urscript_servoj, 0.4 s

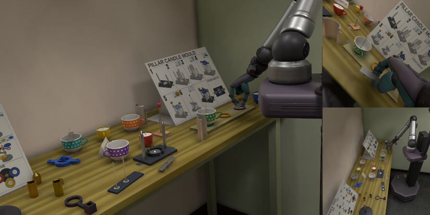R joints 110 51 46 129 -17 -3 -55, 281 -277 90, 0 0 -100, 99 -17 0, 14, tips 15 33 124, 23 62 125, 6 62 125, -11 42 56, -22 42 51. Torso joints 797. Base. Camera -2 1327 590, 36 -89 -29, -93 -35 -10
servoj([1.9259, 0.8878, 0.8015, 2.2578, -0.2948, -0.0601, -0.9526])
rq_move(218)
set_thumb([0.015, 0.033, 0.124])
set_index([0.023, 0.062, 0.125])
set_middle([0.006, 0.062, 0.125])
set_ring([-0.011, 0.042, 0.056])
set_little([-0.022, 0.042, 0.051])
set_torso([0.797])
set_base([0.000, 0.000, 0.0000])

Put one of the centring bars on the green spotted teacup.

servoj([1.8795, 0.8125, 1.0137, 2.1724, -0.1386, 0.2675, -1.1789])
rq_move(254)
set_thumb([0.016, 0.045, 0.120])
set_index([0.023, 0.054, 0.122])
set_middle([0.006, 0.056, 0.123])
set_ring([-0.011, 0.043, 0.056])
